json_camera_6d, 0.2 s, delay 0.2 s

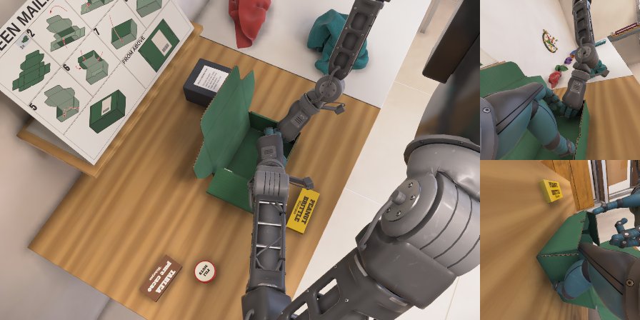R 103 -80 1267, -51 10 85, -46 81 -37, 4, tips 16 38 123, 19 56 124, 5 57 123, -12 57 121. L 98 -13 1114, 17 16 97, 14 97 -18, 75, tips 15 -2 124, 23 -92 126, 6 -92 125, -10 -40 66. Base. Camera 1138, -4 -42 -91
{"right": {"position": [0.103, -0.080, 1.267], "rotation": [0.728, 0.576, 0.373, -0.455, 0.812, -0.366], "gripper": 0.004, "thumb": [0.016, 0.038, 0.123], "index": [0.019, 0.056, 0.124], "middle": [0.005, 0.057, 0.123], "ring": [-0.012, 0.057, 0.121]}, "left": {"position": [0.098, -0.013, 1.114], "rotation": [0.976, -0.163, -0.145, 0.136, 0.974, -0.182], "gripper": 0.075, "thumb": [0.015, -0.002, 0.124], "index": [0.023, -0.092, 0.126], "middle": [0.006, -0.092, 0.125], "ring": [-0.010, -0.040, 0.066]}, "base": [0.000, 0.000, 0.000]}

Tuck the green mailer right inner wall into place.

{"right": {"position": [0.105, -0.078, 1.273], "rotation": [0.717, 0.577, 0.392, -0.453, 0.813, -0.367], "gripper": 0.000, "thumb": [0.019, 0.065, 0.110], "index": [0.020, 0.042, 0.118], "middle": [0.005, 0.052, 0.120], "ring": [-0.011, 0.053, 0.120]}, "left": {"position": [0.082, -0.035, 1.128], "rotation": [0.977, 0.075, -0.198, -0.103, 0.986, -0.133], "gripper": 0.075, "thumb": [0.015, -0.002, 0.125], "index": [0.023, -0.092, 0.126], "middle": [0.006, -0.092, 0.125], "ring": [-0.010, -0.040, 0.066]}, "base": [0.000, 0.000, 0.000]}
